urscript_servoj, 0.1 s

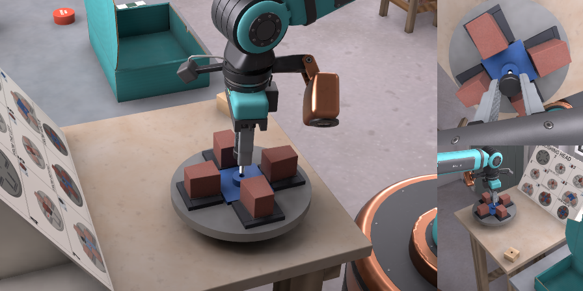R joints 11 -1 106 0 75 -161, 630 -112 115, 0 -1 -100, -50 -87 1, 28. Camera 1159 538 725, -48 -65 -58, -81 59 1
servoj([0.1914, -0.0185, 1.8446, -0.0082, 1.3065, -2.8114])
rq_move(189)

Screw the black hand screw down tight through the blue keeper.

servoj([0.1929, -0.0150, 1.8598, -0.0081, 1.2872, -2.8129])
rq_move(213)
